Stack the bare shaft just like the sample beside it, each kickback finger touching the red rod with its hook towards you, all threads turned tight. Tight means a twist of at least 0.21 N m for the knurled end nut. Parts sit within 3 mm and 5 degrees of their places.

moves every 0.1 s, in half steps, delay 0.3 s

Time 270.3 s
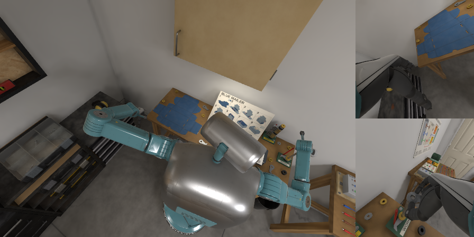C555 R718739354516591537592501460017t517525607i517567608m506545562e664719280 L445740409498599483490483402096t515512623i521394624m504394625e422643340

R500528500
R498542499
R498560499e488514492
R498576499e484518494
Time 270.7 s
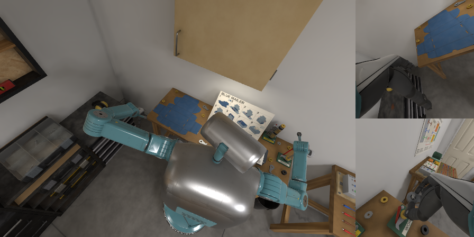C555 R718745355516591537592500460017t518525607i517567608m506545562e662721281 L445740409498599483490483402096t515512623i521394624m504394625e422643340

R498584499e480522499
R498586499e479524503
R498580499e480522504
R500562500
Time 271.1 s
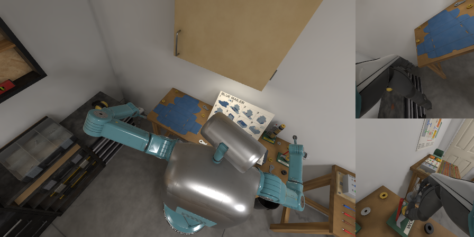C555 R718757355516591537592501460017t518525607i517567608m506545562e659725280 L445740409498599483490483402096t515512623i521394624m504394625e422643340

R500540500
R497520500
hold
hold
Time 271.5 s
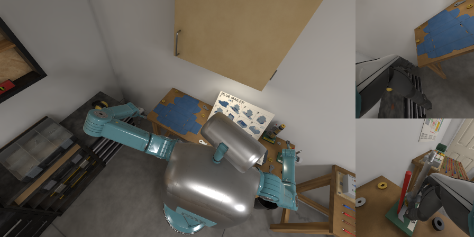C555 R718774355516591537592501460017t517525607i517567608m506545562e655729281 L445740409498599483490483402096t515512623i521394624m504394625e422643340

R500500500
hold
Rt501511496i502488495
Rt500504499i500496499
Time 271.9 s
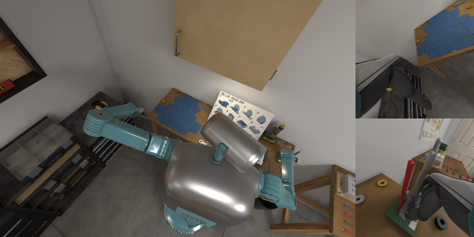C555 R718776355516591537592500460017t517525607i517567608m506545562e654730281 L445740409498599483490483402096t515512623i521394624m504394625e422643340

Rt500499500i500501500
Rt500498500
Rt500497500i500502500
Rt500497500i500502500
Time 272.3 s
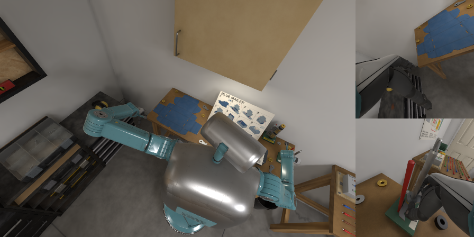C555 R718777355516591537592501460017t517525607i517567608m506545562e654730281 L445740409498599483490483402096t515512623i521394624m504394625e422643340

Rt499495500i499506500m500499502
Ri499506499m500499506
hold
Rm500500506
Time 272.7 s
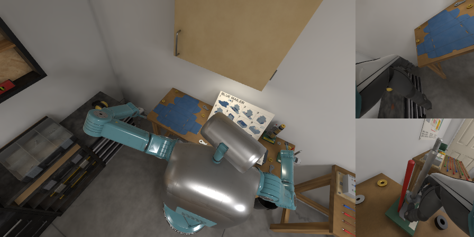C555 R718777355516591537592501460022t517521607i517570608m506545562e654730281 L445740409498599483490483402096t515512623i521394624m504394625e422643340

Rt500500499m500500506
Rm500500505
R497500497
R486504483m500500502
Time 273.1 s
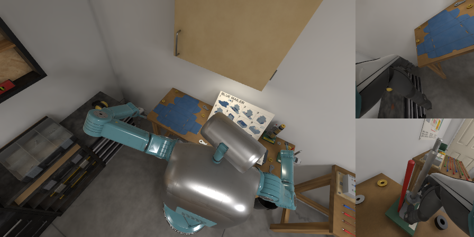C555 R718776355516591537592501460027t516518607i516576607m506544570e654730281 L445740409498599483490483402096t515512623i521394624m504394625e422643340

R474506469
R459506474
R448502492
R447502515
